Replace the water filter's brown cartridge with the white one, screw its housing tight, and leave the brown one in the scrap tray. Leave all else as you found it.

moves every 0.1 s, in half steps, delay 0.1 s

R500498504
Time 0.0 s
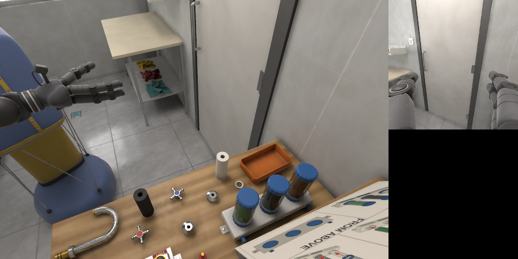C545 R426583396574507567567503426152t500408677i515590678m485590678e273530297

B501501500
B504505498
B508511496
B512517495
B516522494
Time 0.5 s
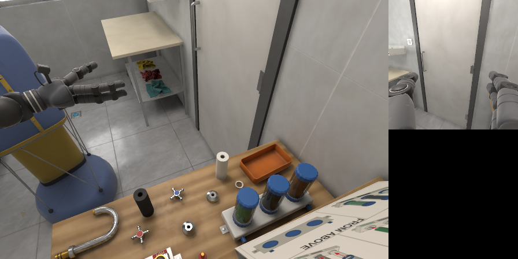C545 R429583396574507567567503425152t500408677i515590678m485590678e275530297

B520527492
B524532490
B527537488
B530541487
B534545486
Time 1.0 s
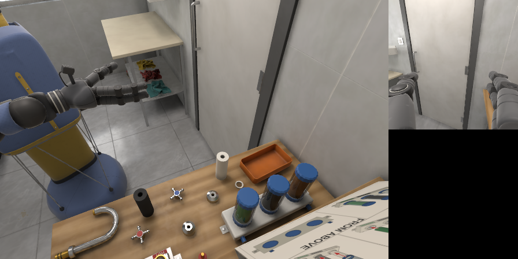C545 R447583393577507564564503423152t500408677i515590678m485590678e289530299

B536549485
B538552484
B540554484
B542556483
B543558482
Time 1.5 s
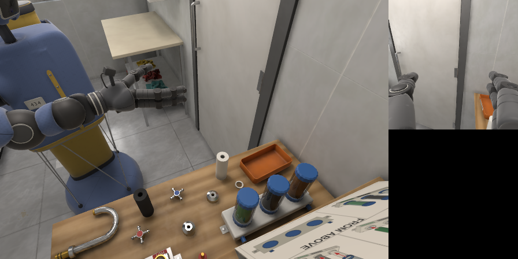C545 R476583387580507559559503420152t500408677i515590678m485590678e312530303

B544559482
B545559482
B544559482
R498498502 B544559482
B543558482
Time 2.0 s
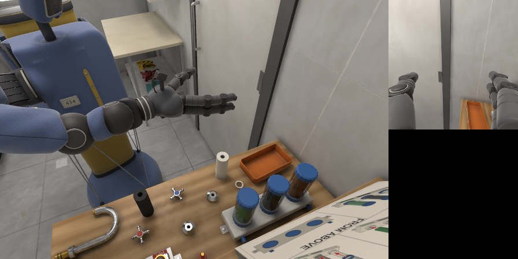C545 R510583377584507554554503416152t500408677i515590678m485590678e340530304

B542556483
B540553484
B538551484
B536548485
B534545486
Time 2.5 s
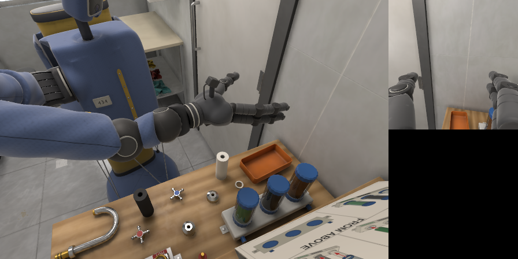C545 R540583367587507549548503413152t500408677i515590678m485590678e366530305

B530541488
B526536489
B523531490
B520526492
B516521494
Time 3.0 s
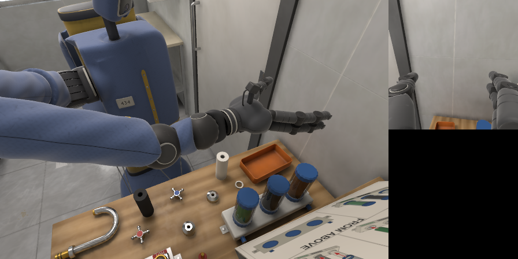C545 R560583359589507545545503411152t500408677i515590678m485590678e385530304

B512517495
B508511496
hold
hold
hold
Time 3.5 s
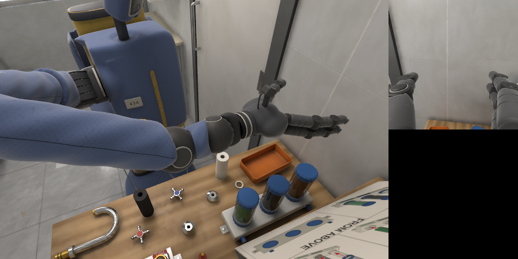C545 R566583356590507544544503410152t500408677i515590678m485590678e391530303

hold
hold
R506506497521504526500t500506500i500494500m500494500
R507512493544510554500t500512500i500488500m500488500
R507512491555516567500t500511500i500489500m500489500e483506496
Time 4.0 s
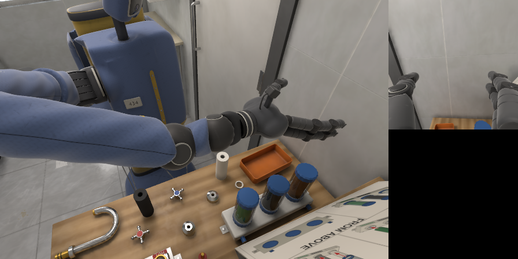C545 R567584355589513543540518410151t500412677i515586679m485586679e391529304

R511514491558522570500t500509499i500490499m500490499e487548467
R508518483558528572500t500507499i500490499m500490499e502534478
R510516485556534573500t500506500i500489500m500489500e523488508
R511514493554540571500t500506500i500488500m500488500e537460528
R514516495552548571500t500507500i500488500m500488500
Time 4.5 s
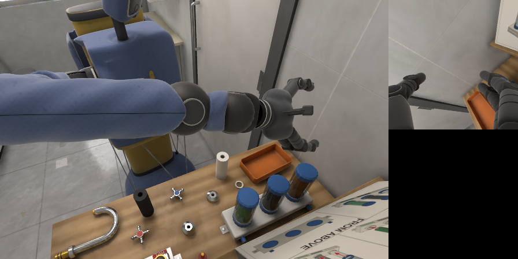C545 R569590351580546539489575435119t500427677i515568678m485568678e391532302

R513518491548554571500t500508500i500488500m500488500
R513518487546562572500t500508500i500488500m500488500
R513520487542568570500t500509500i500495500m500495500
R515520490537574568500t500509500i500495500m500495500e588462551
R515520490531578565500t500509500i500496500m500496500e597462558
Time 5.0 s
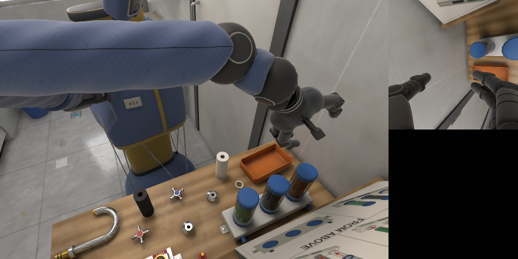C545 R571596347558576529421562496091t500439677i515552678m485552678e407523311

R515520490525582562500t500509500e603468564
R517522488520586558500t500504500i500494500m500494500e612474569
R517524488514590557500t500502500i500499500m500499500
R517522488506592554500t500506500i500496500m500496500
R517522488499592548500t500502500i500502500m500502500
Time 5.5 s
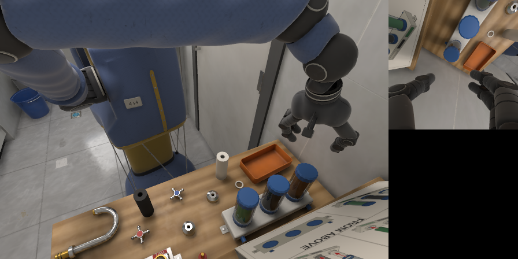C545 R574603342527595514430510571077t500448677i515547678m485547678e434515326

R517522488494592543500t500501500e625496603
R515524486492596537500e621506604
R515520486491592529500e602514586
R510518485494578515500e562512552
R507512487496554504500e529506525
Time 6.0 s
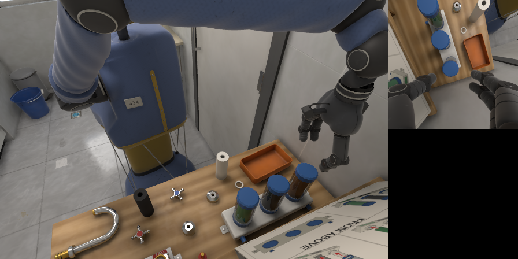C545 R577609338501600501507499600076t500450677i515548678m485548678e462516349

R499504492498526500500e511504509
Re508502503
hold
R500498504
hold
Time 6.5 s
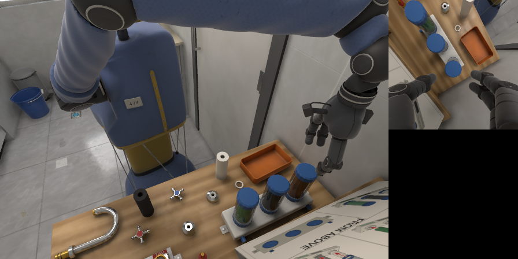C545 R577610337500600500525500597076t500450677i515548678m485548678e465516352

hold
R500496504
hold
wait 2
R498508502500538500500t500501500i500499500m500499500
R496518502498576500500
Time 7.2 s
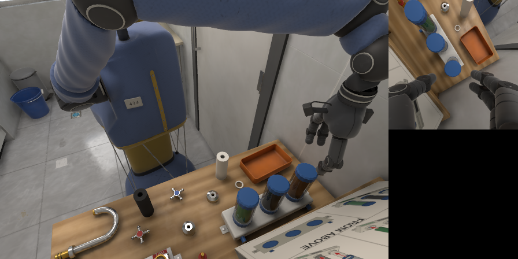C545 R578610337500600500525500597076t500450677i515548678m485548678e465516352

R496526500498594500500
R496526500500598500500e510542459
R496524500500598500500
R496524502500598500500
R498524504500598500500
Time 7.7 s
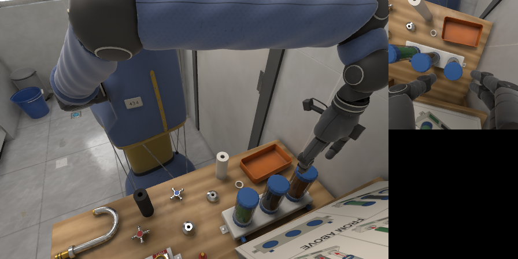C545 R577616337500600500588500548074t500451677i515548678m485548678e466526341

R498520502500596500500e511538473
R498516502500594500500e506524483
R498512502500590500500e502502500
R498510502500586500500e499484514
R498504502498566500500e499488512
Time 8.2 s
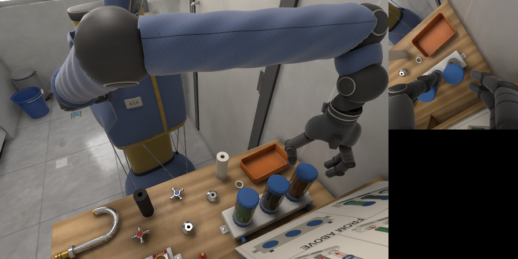C545 R577622337500600500593500463074t500451677i515548678m485548678e467532335

R498500502500532500500
hold
R500498500500500500500
hold
R498508504t500502500i500498500m500498500e500502500
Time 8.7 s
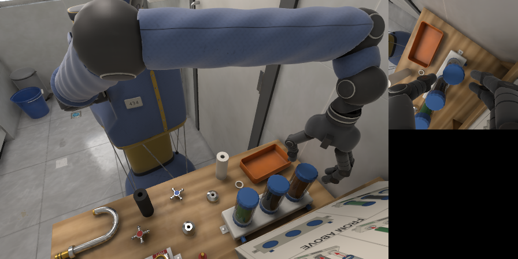C545 R577623336500600500577500437074t500451677i515548678m485548678e467531337

R500528504500500498500t500507499i500494499m500494499e500500498
R502538502t500505500i500495500m500495500e500498500
R500536502t500505500i500495500m500495500e501494506
R498524502t500505500i500495500m500495500e501496506
R498508502t500505500i500495500m500495500
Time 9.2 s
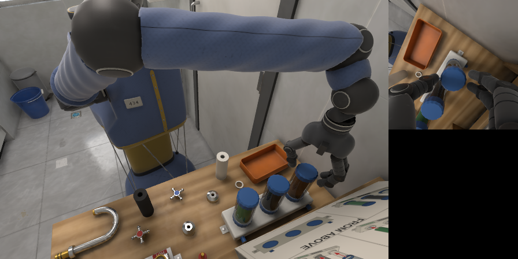C545 R577630337500600500577500437063t500457676i515542678m485542678e467529338

Rt500505500i500495500m500495500
Rt500505500i500496500m500496500
Rt500499500i500496500m500496500
Rt500502500i500499500m500499500
Rt500514497i500491498m500491498
Rt500526493i500483496m500483496
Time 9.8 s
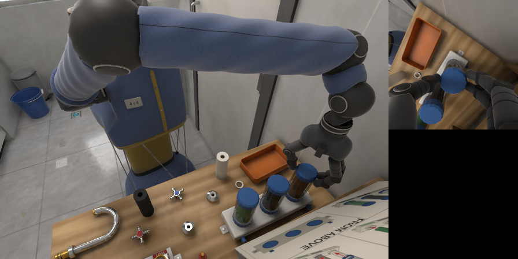C545 R577632337500600500577500437051t500462677i515536678m485536678e466529338

R500498502498498500500t500531489i500478494m500477494
R500498500498494500500i500478494
R500498500500490500500t500531489i500477494m500476494
R500498500500478500500
R500498500500460500500
R500498502500434500500e502480522
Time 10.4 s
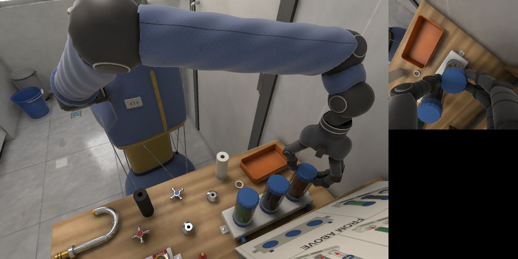C545 R577632337500600499582500443048t500464676i515535678m485535678e466528339

R500498502500406500500
R500498502500390500500
R500498502500386500500e505466544
R500498502500386502500
R500498502498386500500
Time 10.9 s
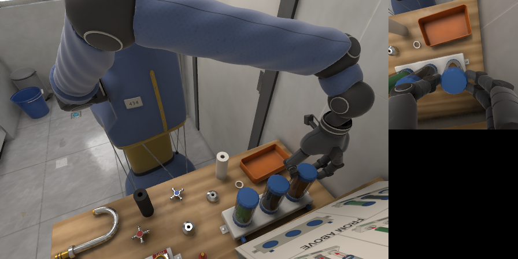C545 R577632337501600500597500522048t500464676i515535678m485535678e465520347

R500498504500388500500e505470544
R500500504500388500500
R500500504500394500500
R498500504498404500500e507492525
R498500504498412500500e507498513
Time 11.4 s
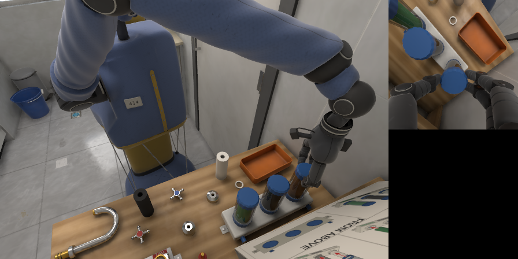C545 R577631336501600500530500595048t500464676i515535678m485535678e465512358

R498500504500414502500e507502505
R498500504500414502500e506504499
R496500504498414500500e504506496
R496500504498416500500e503508494
R496500504500414500500e504506496
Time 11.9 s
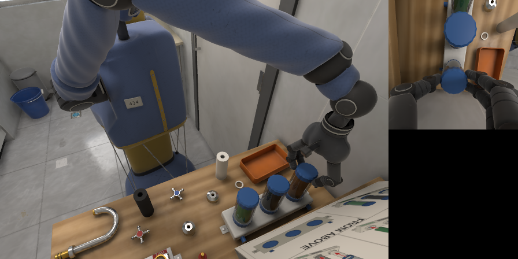C545 R577631336500600500451500587048t500464676i515535678m485535678e465511360

R496500504500414500500e504506496
R496500504498414500500e504506496
R496500502498414500500e504504502
R496502502500414500500e504502502
R494502503500416500500e504504496
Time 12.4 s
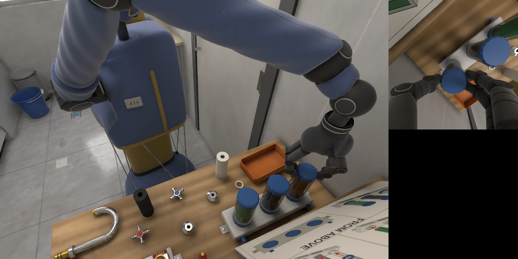C545 R577631337500600500403500525048t500464676i515535678m485535678e466511360

R494502503500416500500e503506492
R496502502500414500500e503508492
R496502500500414500500e503508494
R496502500500414500500e503508492
R496502500500416500500e503508490
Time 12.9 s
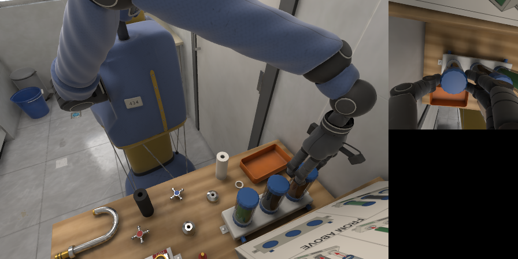C545 R577631337500600500414500448048t500464676i515534678m485534678e466511361

R496502500500416500500e503508490
R496502500500414500500e502504498
R496502500500414500500e504504498
R496502500500414500500e504506496
R496502500500414500500e503506494
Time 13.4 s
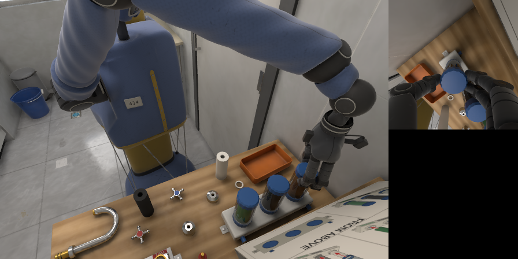C545 R577631337500600500478500403048t500464676i515535678m485535678e466511361

R498502500500422500500t500522493i500484496m500484496e503508492
R498502500500446500500t500507498i500495499m500495499
R498502500500472500500t500499500i500501500m500501500
R498500500500498500500t500498500i500502500m500502500
R498498500500522500500t500498500i500503500m500503500
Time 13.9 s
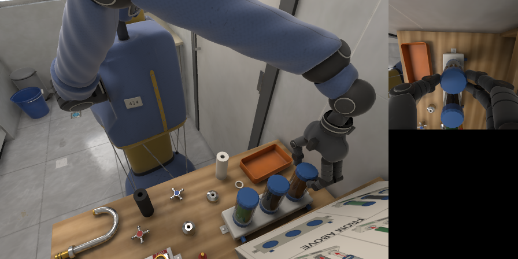C545 R577631337500600499535499406051t500462676i515535678m485535678e465510361

R498498500500562500500t500497500i500504500m500505500
R500496502500596500500t500494500i500507500m500506500e503532451
R500498502500610500500i500505500
R500498502500612500500t500497500
R498498502498612500500
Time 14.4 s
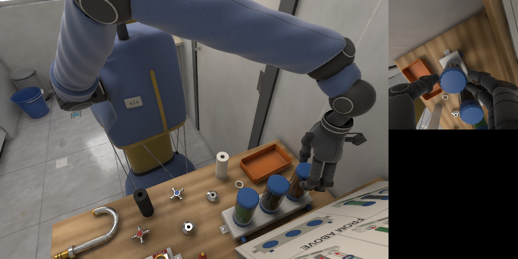C545 R577631337500600500474500403064t500456676i515542678m485542678e465515352

R498498504498612500500t500501500
R500498504500612500500
R500498502500612500500
R500498502500608500500
R498498502500606500500
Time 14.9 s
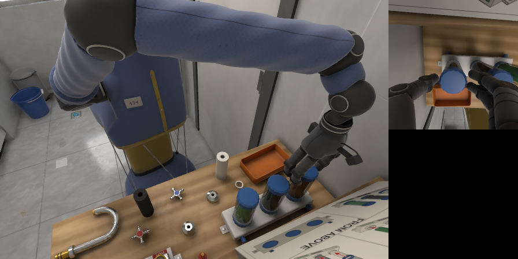C545 R577631337501600500403501474065t500456676i515543678m485543678e465525341

R498498502500604502500
R500498502500602502500
R502500504500602500500
R500498504500602500500e510532483
R498498502500600500500
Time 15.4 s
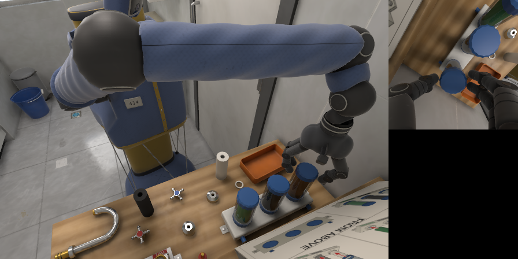C545 R577631337501600500424501565065t500456676i515543678m485543678e467535333

R498498504500598500500
R498500502500598500500e511526489
R500498502500596502500e510512501
R500498502500596500500e508506503
R500498502500598500500e506504501
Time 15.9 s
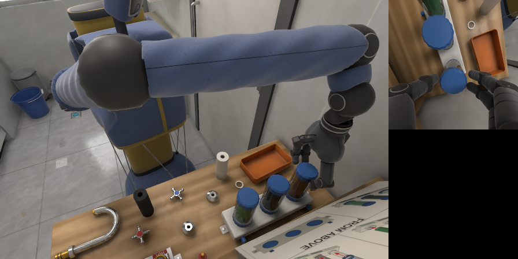C545 R577631337500600500506500600065t500456676i515543678m485543678e468541329

R498498502500596500500e504504502
R498498502500596500500e504504502
R500500502500596500500e504506500
R500498502500598500500e504504500
R500498502500598500500e504504500
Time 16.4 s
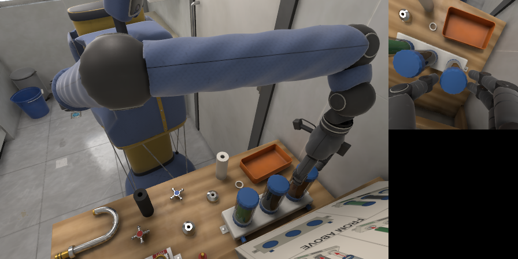C545 R577631337500600500582500557065t500456676i515543678m485543678e468541330

R498498502500596500500e502504500
R498498502500596500500e502504500
R498498504500594498500t500502500i500498500m500498500e502502500
R500496504500568498500t500505500i500495500m500495500
R500496502500534500500e503496506
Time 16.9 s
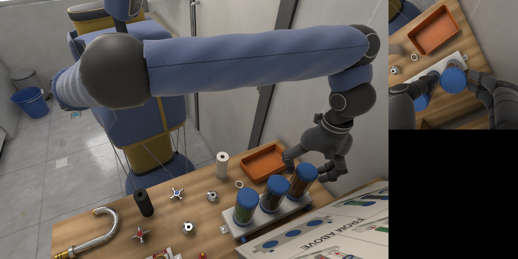C545 R577631337500600500596500471064t500456676i515543678m485542678e468540330

Rt500505500i500496500m500495500
R500498502500502500500t500505500i500496500m500495500
Rt500499500i500496500m500495500
R500498502t500499500i500496500m500500501
R500498502500496500500t500504500i500498500m500498500
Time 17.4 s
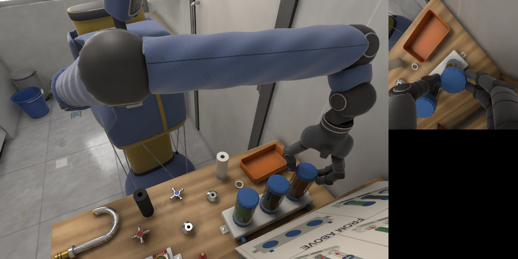C545 R577631336500600500590500457054t500460677i515536678m485536678e468539330

R498498504500466500500t500517496i500491498m500489497e498480516
R498498502500426500500t500528492i500482496m500480495
R498496502498404500500t500531489i500478494m500477493e497468524
R500496502500398500500t500531490i500477494m500476493
R500498502500398500500e499470526
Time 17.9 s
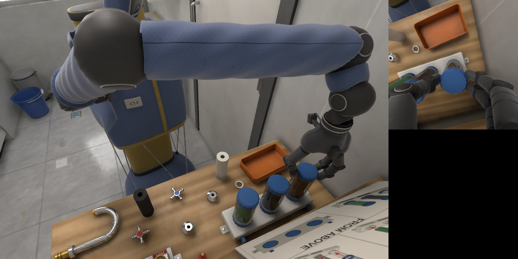C545 R577631337500600499599500510049t500463676i515534678m485534678e467534334

R500498502500396500500m500476493
R500498502500392500500
R500498502500392500500e500466534
R500498504500390500500
R498498504498388500500
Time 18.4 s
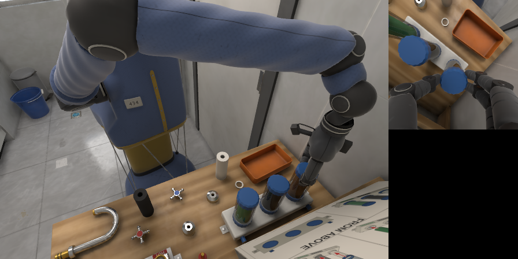C545 R577631336500600500546500589048t500464676i515534678m485534678e466524342

R498498504500388500500e500468540
R498498504500388500500
R498500504500388500500
R498500504500388500500
R496500504500392500500
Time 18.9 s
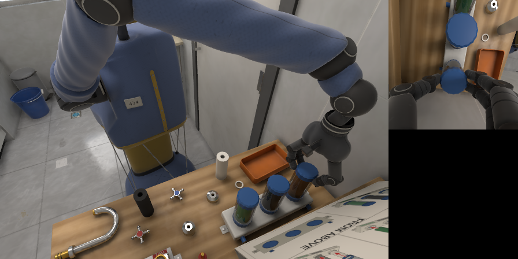C545 R577631337500600500446500584048t500463676i515534678m485534678e465515354

R496500502500402500500
R496500502500410500500e501496510
R496500502500414500500e501506492
R496500502500416500500e501508488
R496500502500416500500e504504498
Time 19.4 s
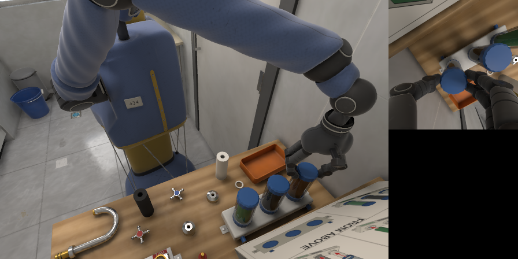C545 R577631337500600499401500512048t500463676i515534678m485534678e465511360

R496500502500414500500e504504500
R496500502500414502500e504506498
R496500502500414502500e506506495
R496502500500414500500e504506496
R496502500500414500500e503506494
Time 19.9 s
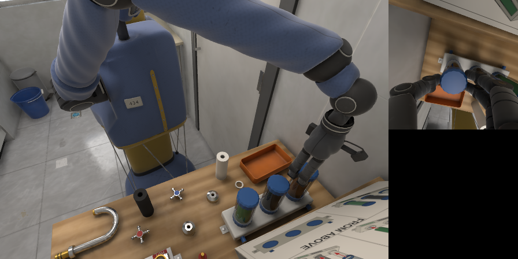C545 R577631337500600499423500437048t500463676i515534678m485534678e465511360

R496502500500414500500e505508493
R496502500500416502500e505508493
R496502500500414502500e506508495
R498502500500414500500e505508493
R496502500498416500500t500528491i500479494m500479494e504504500
